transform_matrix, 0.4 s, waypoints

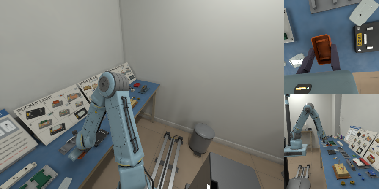R 478 -66 63, 53 2 -85, 4 -100 0, 44. Base. Camera -21 105 691, 38 -77 -52, -90 -44 0
matrix: 0.844 0.043 0.534 0.478 0.037 -0.999 0.023 -0.066 0.534 0.000 -0.845 0.063; gripper: 0.044
base: 0.000 0.000 0.000

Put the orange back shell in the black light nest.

matrix: 0.704 0.556 0.441 0.495 0.469 -0.831 0.299 -0.121 0.533 -0.004 -0.846 0.070; gripper: 0.034
